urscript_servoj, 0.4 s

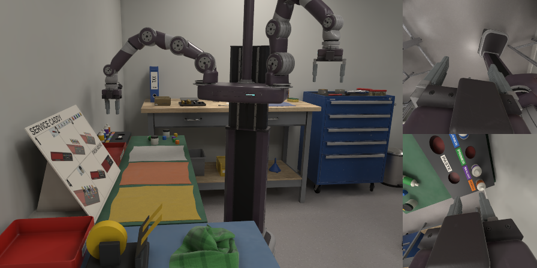R joints 75 58 4 74 0 44 -91, 193 -677 148, 0 0 -100, 29 -96 0, 42. L joints 56 -9 16 124 0 50 -57, 201 403 355, 0 1 -100, -1 -100 -1, 94. Torso joints 841. Base. Camera 1664 392 431, -91 -34 -22, -35 94 1
servoj([1.3035, 1.0123, 0.0701, 1.2914, -0.0016, 0.7625, -1.5928]) # right
rq_move(141) # right
servoj([0.9851, -0.1639, 0.2750, 2.1558, -0.0076, 0.8700, -0.9891]) # left
rq_move(0) # left
set_torso([0.841])
set_base([0.000, 0.000, 0.0000])

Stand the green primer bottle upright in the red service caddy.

servoj([1.2993, 0.9052, 0.1301, 1.4394, -0.0083, 0.6658, -1.2822]) # right
set_base([0.000, 0.000, 0.0002])
